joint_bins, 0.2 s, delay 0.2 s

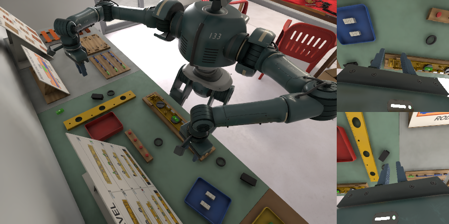R joints 85 72 -76 97 -91 98 30, 442 -413 154, 1 0 -100, -10 -100 0, 19. L joints 109 44 -115 103 -79 76 -145, 459 206 113, 0 -1 -100, -34 -94 1, 45. Torso joints 367. Base. Camera 763 296 707, -53 -35 -77, -59 80 5

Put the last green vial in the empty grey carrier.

124 118 127 112 120 117 122 44 130 139 124 139 124 127 154 104 128 128 128 128
